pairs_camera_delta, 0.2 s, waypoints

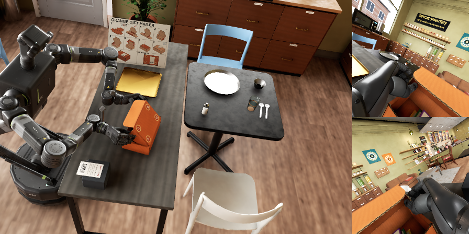R -227 99 1575, 91 15 40, 28 49 -82, 0, tips 20 41 123, 21 58 127, 4 52 125, -12 50 121, -28 49 109. L -177 -54 1722, 73 68 -7, -66 68 -31, 7, tips 22 -39 123, 27 -65 127, 4 -56 123, -12 -58 120, -27 -54 109. Base. Camera 1385, 13 -66 -74

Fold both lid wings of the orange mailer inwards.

R: position x=+1 y=+2 z=+5 rotation rx=+0.0 ry=-1.2 rz=+0.2 thumb thumb_x=-4 thumb_y=+10 thumb_z=-3 index index_x=-1 index_y=-14 index_z=-4 middle middle_x=+0 middle_y=-3 middle_z=-2 ring ring_x=+0 ring_y=+0 ring_z=+0 little little_x=+0 little_y=+0 little_z=+0 | L: position x=-5 y=-1 z=+0 rotation rx=+0.3 ry=-0.2 rz=+0.2 grip=+24 thumb thumb_x=-5 thumb_y=+17 thumb_z=+1 index index_x=-5 index_y=-12 index_z=-3 middle middle_x=+0 middle_y=-13 middle_z=+1 ring ring_x=+0 ring_y=-15 ring_z=+1 little little_x=+0 little_y=-21 little_z=+0 | base forward=+0 left=+0 turn_left=+0.0
